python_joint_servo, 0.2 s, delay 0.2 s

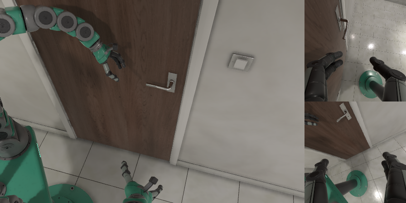R joints 17 1 21 23 4 26 41, 512 -294 1164, 36 62 -70, 52 -75 -40, 126, tips 0 -75 146, 12 74 147, -12 74 147. L joints 3 2 10 23 8 19 44, 615 195 1141, 42 -39 -81, -57 -82 10, 65, tips 0 44 146, 12 -38 147, -12 -38 147. Camera 397 -583 2098, 25 50 -83, 91 -42 2
right.servo_j([0.296, 0.020, 0.362, 0.396, 0.072, 0.452, 0.709])
right.gripper.move(0.126)
right.move_thumb(0.000, -0.075, 0.146)
right.move_index(0.012, 0.074, 0.147)
right.move_middle(-0.012, 0.074, 0.147)
left.servo_j([0.046, 0.042, 0.182, 0.404, 0.140, 0.332, 0.771])
left.gripper.move(0.065)
left.move_thumb(0.000, 0.044, 0.146)
left.move_index(0.012, -0.038, 0.147)
left.move_middle(-0.012, -0.038, 0.147)

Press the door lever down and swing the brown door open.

right.servo_j([0.296, 0.020, 0.363, 0.395, 0.072, 0.452, 0.709])
left.servo_j([-0.028, 0.086, 0.078, 0.365, 0.174, 0.329, 0.833])
left.gripper.move(0.053)
left.move_thumb(0.000, 0.038, 0.146)
left.move_index(0.012, -0.035, 0.147)
left.move_middle(-0.012, -0.035, 0.147)
